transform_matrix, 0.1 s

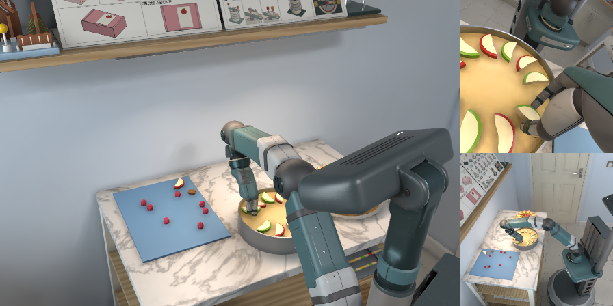R 511 -227 65, 2 -21 -98, -78 61 -15, 13, tips 15 26 124, 15 65 125, 6 44 69. Base. Camera -200 635 894, 59 -63 -50, -72 -69 1
matrix: -0.632 -0.775 0.016 0.511 -0.760 0.615 -0.212 -0.227 0.154 -0.146 -0.977 0.065; gripper: 0.013; thumb: 0.015 0.026 0.124; index: 0.015 0.065 0.125; middle: 0.006 0.044 0.069
base: 0.000 0.000 0.000

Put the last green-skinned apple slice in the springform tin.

matrix: -0.631 -0.776 0.016 0.511 -0.760 0.614 -0.214 -0.227 0.156 -0.147 -0.977 0.066; gripper: 0.017; thumb: 0.015 0.024 0.124; index: 0.015 0.067 0.125; middle: 0.006 0.044 0.070
